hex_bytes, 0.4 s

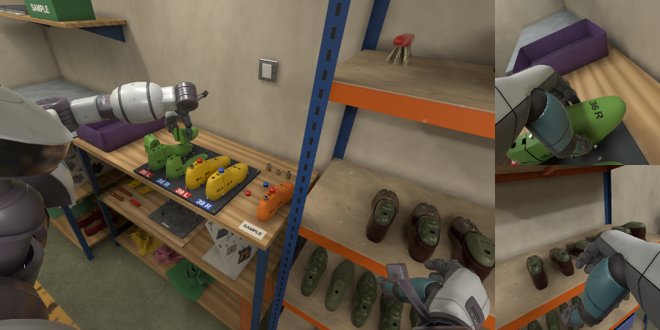R 325 432 273, 2 72 70, 97 -19 17, 80, tips 21 8 153, 30 108 155, 6 108 154. L -276 541 1034, 11 98 18, 84 1 -54, 63, tips 21 -17 154, 29 -101 155, 5 -99 155. Base. Camera 1514, 2 57 82, 100 -4 0

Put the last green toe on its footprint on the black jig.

80080080080080080054B80080080080080080080080080071B9BA7DD80780E81E988800800800800800800800800800800800800
